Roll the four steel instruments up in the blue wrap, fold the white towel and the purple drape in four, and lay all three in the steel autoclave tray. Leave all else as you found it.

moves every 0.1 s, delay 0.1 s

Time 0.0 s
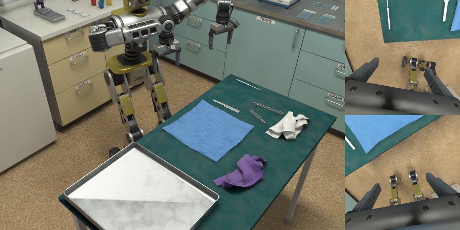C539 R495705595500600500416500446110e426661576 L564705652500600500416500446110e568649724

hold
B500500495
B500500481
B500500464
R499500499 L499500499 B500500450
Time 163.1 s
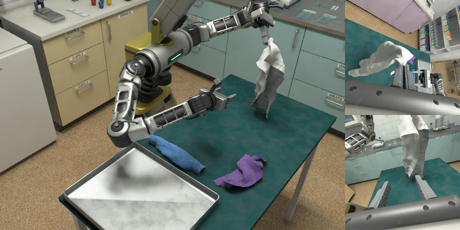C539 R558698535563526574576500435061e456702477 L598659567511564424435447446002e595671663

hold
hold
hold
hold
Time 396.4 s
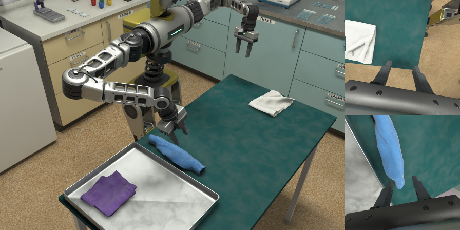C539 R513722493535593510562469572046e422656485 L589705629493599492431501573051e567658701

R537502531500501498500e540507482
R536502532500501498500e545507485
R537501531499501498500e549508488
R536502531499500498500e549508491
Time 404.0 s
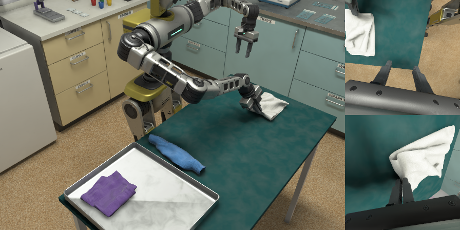C539 R605747565553585509557457570005e521684516 L589705629493599492431501573051e567658701

R492499478499499501500
R492499478499499501504
R491499478498499501500
R491499477498498500500e490493482
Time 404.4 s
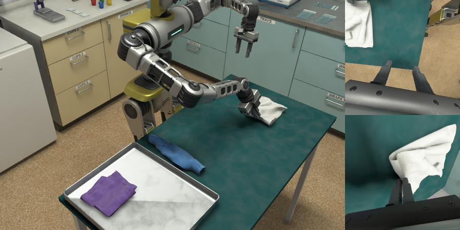C539 R601746555551586508557460572005e517682508 L589705629493599492431501573051e567658701

R491499476
R490499474499499501500
R490499473
R489499472498500501500
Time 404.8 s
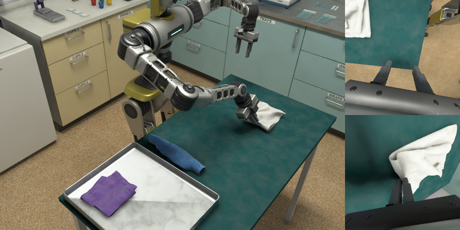C539 R596746544551586507556461573005e511680500 L589705629493599492431501573051e567658701

R489499471498500502500
R489499471
R489499471499500501500
R489499470498500501500e485492485
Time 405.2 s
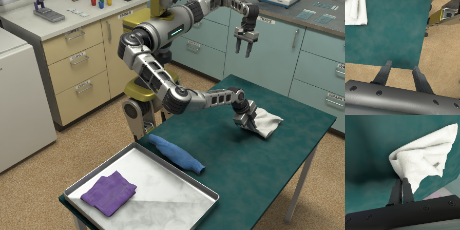C539 R592745532549587506556463574005e506678494 L589705629493599492431501573051e567658701

R489499470498500501500e486491486
R489499471e485494487
R489499471499499501500e483494487
R488499471498499501500e485494489
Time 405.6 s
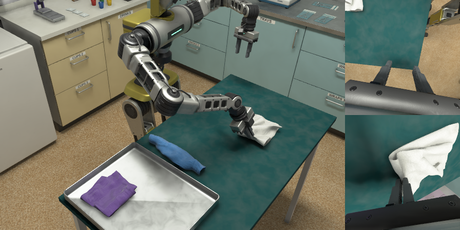C539 R586745518548588504556466575005e497675487 L589705629493599492431501573051e567658701

R488500472498500501500
R487499474499501502500
R486498475
R485498476499501501500
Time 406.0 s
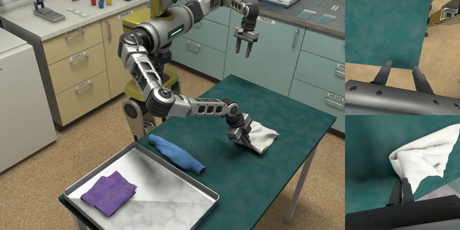C539 R580744506546589502557468576005e490673482 L589705629493599492431501573051e567658701

R484498476499502501500
R484498477
R484499477500501501500
R484499477499501501500e484493493
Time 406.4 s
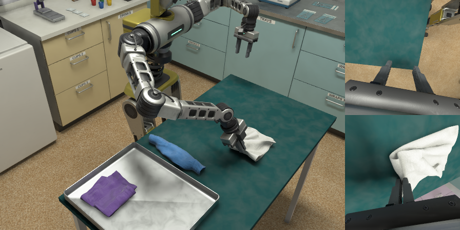C539 R573744496545589501559469575005e481671479 L589705629493599492431501573051e567658701

R484498477499501501500
R484498477500502501500
R485498477500502501500
R485498477499501502500
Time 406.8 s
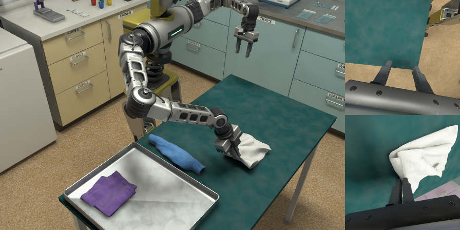C539 R565743485544590499561471573005e474669477 L589705629493599492431501573051e567658701

R485498479499501501500
R491499487
R497500496
hold
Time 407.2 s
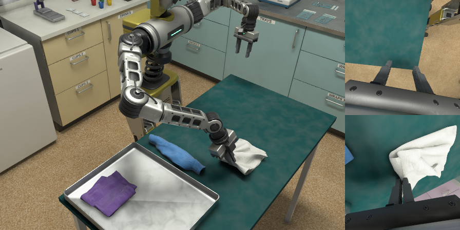C539 R561742479543590498562472573005e470668476 L589705629493599492431501573051e567658701

hold
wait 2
R493498490500500501500
R486495480499500501500
R483493476
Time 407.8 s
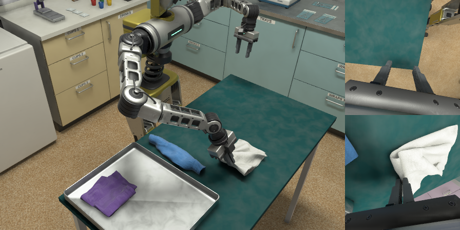C539 R558741475543590498562473573005e467667475 L589705629493599492431501573051e567658701

R484493477
R484494477499500501500
R484494477e486492499
R484494478499500501500
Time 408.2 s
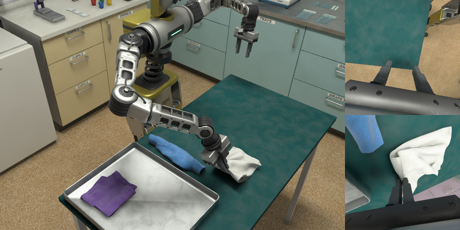C539 R551738465542591497563474573005e460665475 L589705629493599492431501573051e567658701

R484495478
R483497479499501501500
R483498480
R483498481
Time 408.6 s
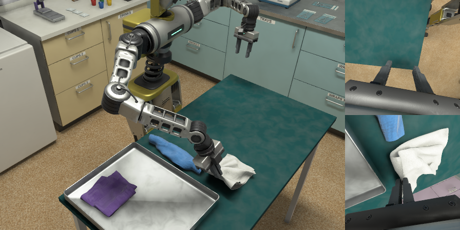C539 R543736456541591496563475573005e454663475 L589705629493599492431501573051e567658701

R483498481499501501500
R483499482
R483500482500501501500
R482500482500502501500
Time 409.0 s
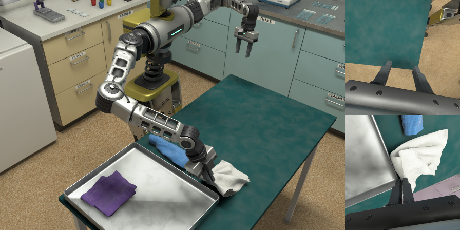C539 R535736448540592495564476573005e450663476 L589705629493599492431501573051e567658701

R481500483
R480500484499501501500
R479500485500502501500
R478501485500502501500
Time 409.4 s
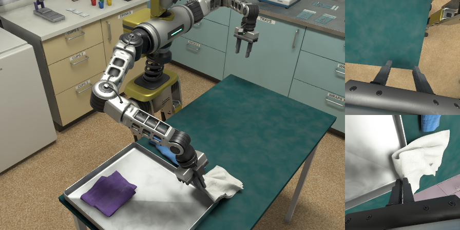C539 R526736441539592493567477571005e445662476 L589705629493599492431501573051e567658701

R478502486500502501500
R477502486500502500500
R477501486500502500500
R477501486499502501500
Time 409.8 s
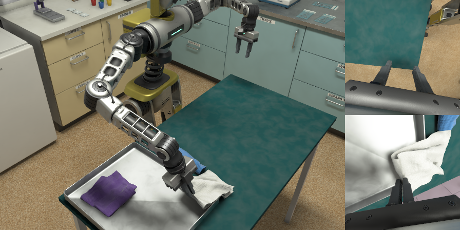C539 R516737434538592492569477569005e439662478 L589705629493599492431501573051e567658701

R478502487499502501500
R478503487
R479503487499500501500
R480503487
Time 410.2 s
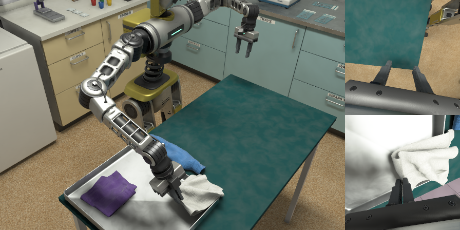C539 R506738429537592490570479568005e436661479 L589705629493599492431501573051e567658701

R481504488499500501500
R480504487499500501500
R480503487498500501500
R480503488
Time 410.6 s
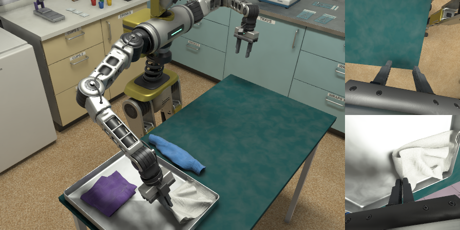C539 R497739423536593489570481569005e433662480 L589705629493599492431501573051e567658701

R480503488499499501500
R480504487499499502500
R480504486
R481504485498499501500
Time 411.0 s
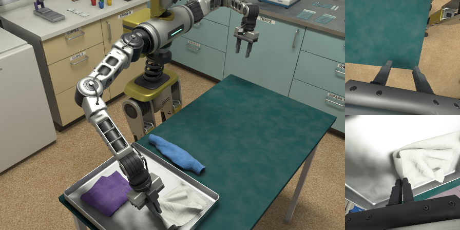C539 R489741418534593488570483569005e433662480 L589705629493599492431501573051e567658701

R481504484498498501500
R481505483498497501500
R481505481498497501500
R480505481498498502500
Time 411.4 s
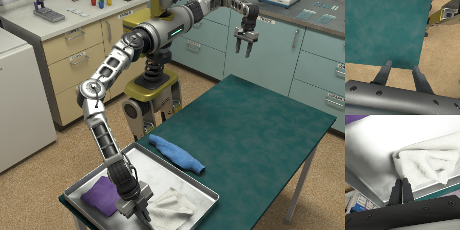C539 R479743410533593487567486573005e436665479 L589705629493599492431501573051e567658701

R480505481498498502500
R481505481498498501500
R482505483498498501500
R489503490498498501500
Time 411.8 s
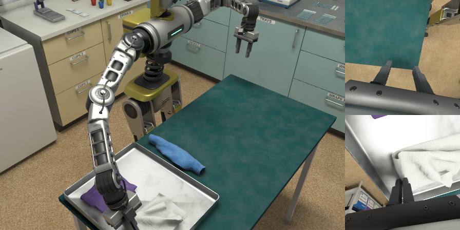C539 R471745402532594486565489575005e444670478 L589705629493599492431501573051e567658701

hold
hold
hold
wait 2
R502500502501500499500
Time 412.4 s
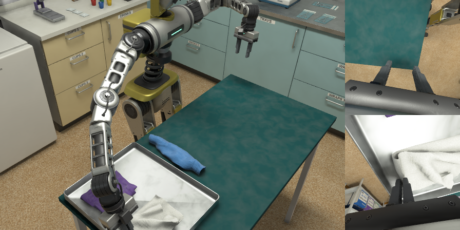C539 R470745401532594485564490576005e445671478 L589705629493599492431501573051e567658701

R504500505502500499500
R505501506502500499500
R505501505502500498500
R504501505
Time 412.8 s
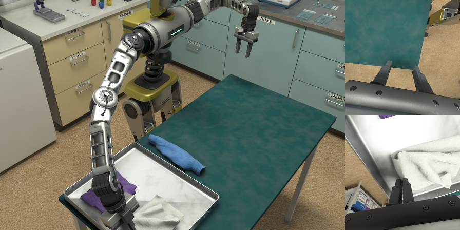C539 R471745403533593487564488576005e444670478 L589705629493599492431501573051e567658701

R504502505501500499500
R503502504501500499500
R503502504501500499500
R503502504501500499500
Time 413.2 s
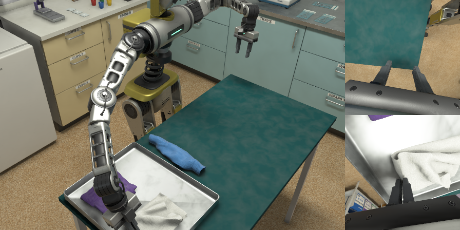C539 R473746405535593489564485575005e443670478 L589705629493599492431501573051e567658701

R503502504501500499500
hold
R501500500
hold
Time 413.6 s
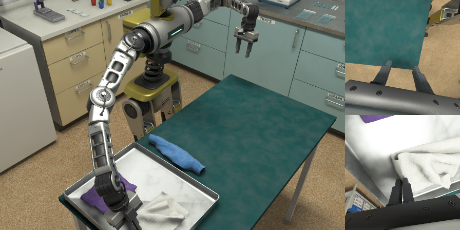C539 R474747407537593490564483575005e442670478 L589705629493599492431501573051e567658701

hold
R500500500500500500510
R500499500500500500515
hold
R500499500500500500510
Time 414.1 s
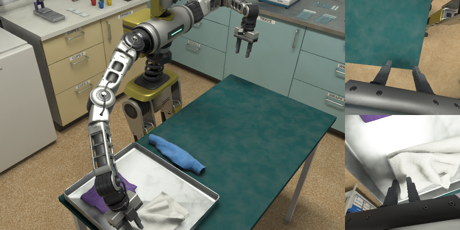C539 R474746406537593490564483575020e442670478 L589705629493599492431501573051e567658701

R500497500e500494499
R499495500
R499492500
R498489501500500500503
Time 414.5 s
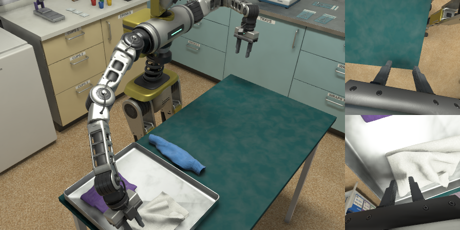C539 R474744407537593490564483575030e441667478 L589705629493599492431501573051e567658701

R498486500
R498485500500500501500
R498484502
R498482505499500501503
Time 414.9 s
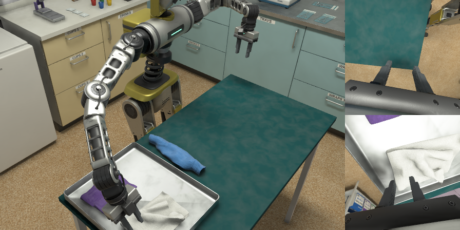C539 R473738407536593490564484575033e437664479 L589705629493599492431501573051e567658701

R499480510499500502500
R500479514499500504500 L500500500
R500479516499500504500
R500478518499500504504
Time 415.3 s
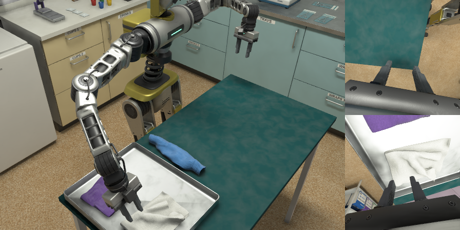C539 R473729413531594488565488575036e427658482 L589705629493599492431501573051e567658701

R500478519499499505500
R500480518500499505500
R500487511
hold
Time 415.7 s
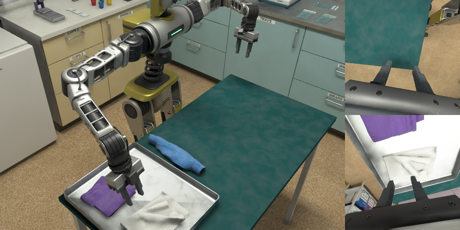C539 R473721419525596487565493576040e421656486 L589705629493599492431501573051e567658701

R500500500500500500500
hold
hold
R504503503499494502500
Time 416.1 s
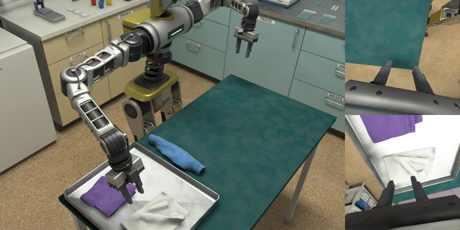C539 R473720420525596487565493576040e420655486 L589705629493599492431501573051e567658701

R508505506499488504500
R510506507498486504500
R510506507498485504500
R509506507498485505500
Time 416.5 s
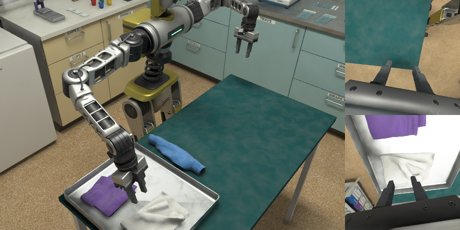C539 R477723422522597490548499588040e422656485 L589705629493599492431501573051e567658701

R509506507498486505500
R509506507498486505500
R509505507498486505500
R509505507499486504500
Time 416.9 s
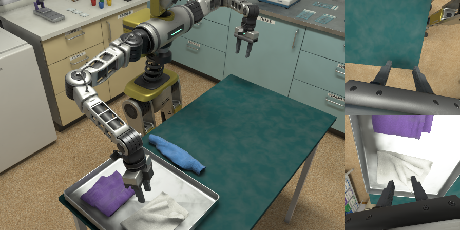C539 R481725426516598491528505596040e425657483 L589705629493599492431501573051e567658701

R509506507499485504503
R510506507498485505500
R509506507498486505500
R509506507498486504500
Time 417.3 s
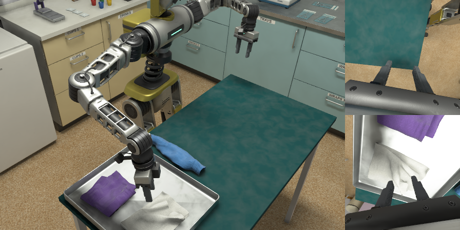C539 R485728429511599491505508600043e428658482 L589705629493599492431501573051e567658701

R508507507498486504500
R508508506499487504500
R508509506500487504500
R507510505500488505500
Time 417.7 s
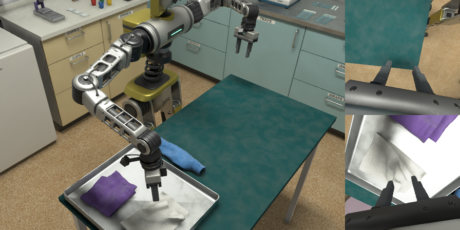C539 R489731431507599492483509598043e431659480 L589705629493599492431501573051e567658701

R507511505500488505500
R508511505500487504500
R507511505500487504500
R507511505500488504500
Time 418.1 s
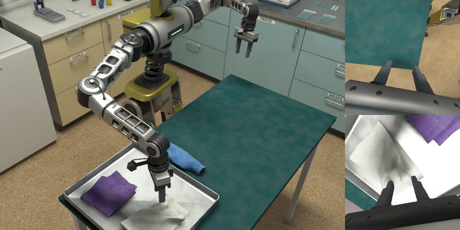C539 R492736434501600492464507593043e436661479 L589705629493599492431501573051e567658701

R507511505500488504500
hold
R501502501500498500500
hold
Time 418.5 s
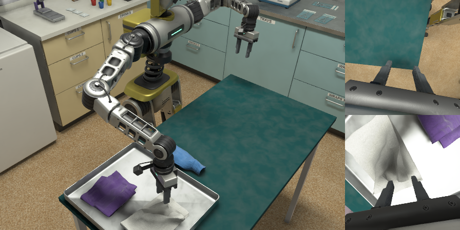C539 R494739435498600492454506588043e439662478 L589705629493599492431501573051e567658701

R500500500500500500500
R500501499500500500503
R501505498502500500500e506499498
R501511496504500499503
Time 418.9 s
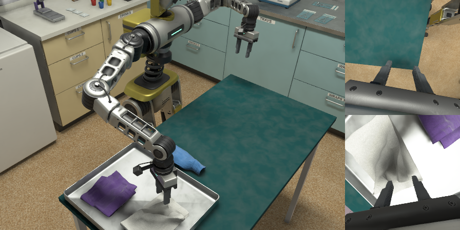C539 R494740435498600494453505588046e440662478 L589705629493599492431501573051e567658701

R502512495505500499500
R501512496505500499500
R501510497
R500508498
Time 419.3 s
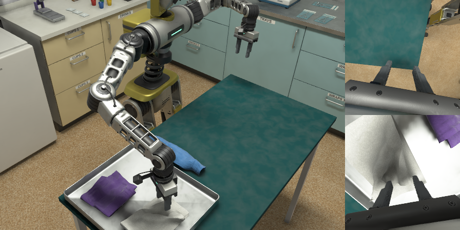C539 R495745433500600500453500589049e444664477 L589705629493599492431501573051e567658701

R500507500
R500507500
R500506500
R500505500
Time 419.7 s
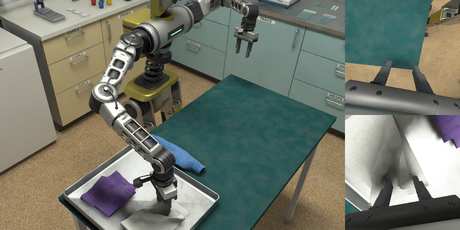C539 R495748433500600500453500588049e445665477 L589705629493599492431501573051e567658701

R500503499
hold
R500500500
hold
R500500501500500500494
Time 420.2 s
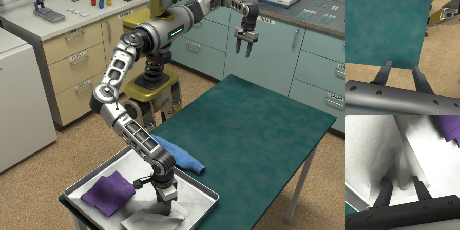C539 R495749432500600500453500589049e445666477 L589705629493599492431501573051e567658701

R499500502
R498500503
R498500503501500500494
R498500504
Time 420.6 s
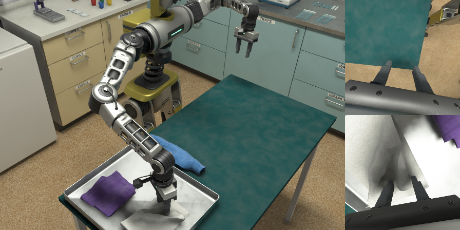C539 R494749434500600500453500589037e444665477 L589705629493599492431501573051e567658701

R498500504500500500494
R498500503
R498500503500500500494
R498500504
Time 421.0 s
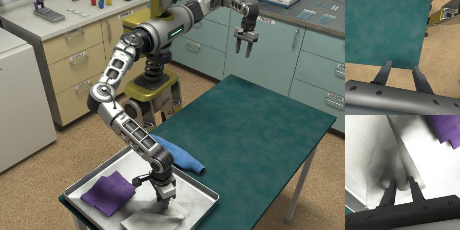C539 R493749435500600500453500588025e443665477 L589705629493599492431501573051e567658701

R498500503500501500494
R498500503
R499501504500500500494
R499501503
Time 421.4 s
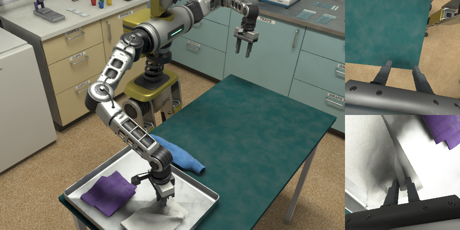C539 R493749437500600500454500589015e441665477 L589705629493599492431501573051e567658701

R499500502500500501495
hold
hold
hold
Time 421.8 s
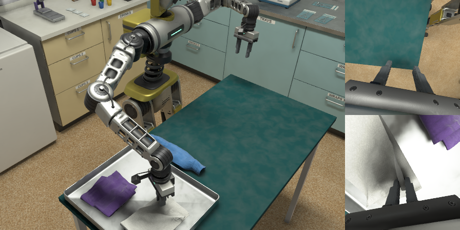C539 R492749437499600500454499589014e441665477 L589705629493599492431501573051e567658701

R500500500500500499495
hold
hold
hold
R500498501498498498500
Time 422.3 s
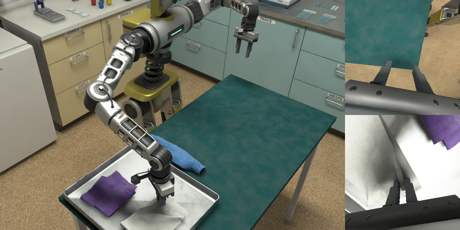C539 R493749437500600500454500589013e441664478 L589705629493599492431501573051e567658701

R500496502495497495500
R499495503494496493500
R500496503494496493500
R500497503494496493500
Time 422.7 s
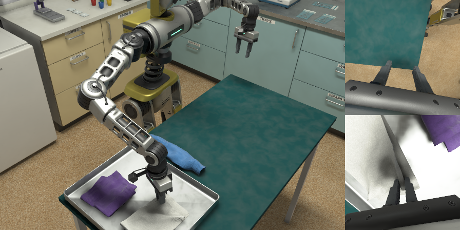C539 R492748438509599492450512586013e434662480 L589705629493599492431501573051e567658701

R500498503494496493500
R500498504494496494500
R500498504493496494500
R500499504493495494500
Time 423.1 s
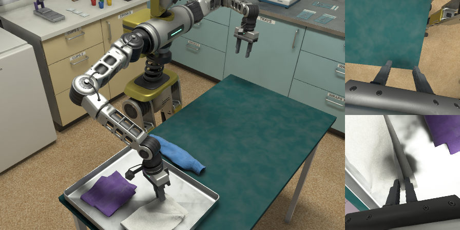C539 R493747440520596483446525580013e427660482 L589705629493599492431501573051e567658701

R500500503494496494500
R499500503494496494500
R499500503494496495500
R499501502494497495500
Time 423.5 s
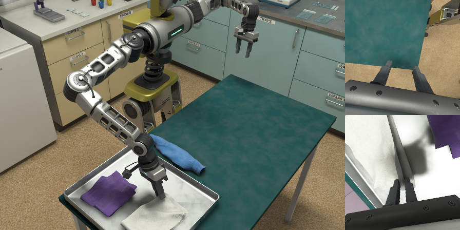C539 R492746441529592475444538574013e422658485 L589705629493599492431501573051e567658701

R500501502494497495500
R500501502494497495500
R500501502495497496500
R500501502497498498500
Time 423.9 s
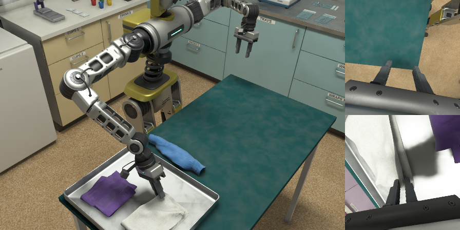C539 R492747442536588469444547568013e420657486 L589705629493599492431501573051e567658701

R500500500499499499500
hold
hold
R500500501
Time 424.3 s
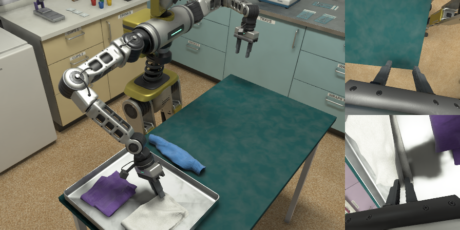C539 R492747442538587468443549566013e419657487 L589705629493599492431501573051e567658701

R499500503
R499500504
R499500503500500500506
R499500502
